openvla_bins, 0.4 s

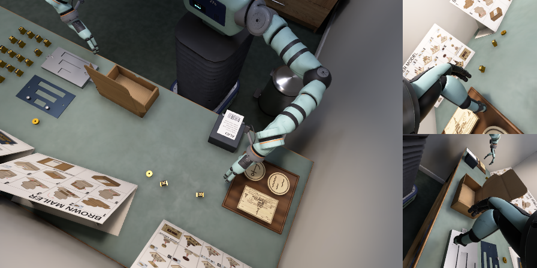R -457 -369 1052, -8 35 93, 65 72 -22, 62, tips 12 2 105, 17 77 106, 3 76 105. L 118 132 925, -12 36 92, 68 -64 34, 67, tips 12 1 105, 18 -79 105, 3 -79 105. Base. Camera 1022, 8 -35 -93

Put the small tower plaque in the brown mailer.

128 128 128 128 128 128 195 128 128 128 128 128 128 128 128 128 179 181 118 132 115 90 213 128 128 128 128 128 128 128 128 128 128 128 128
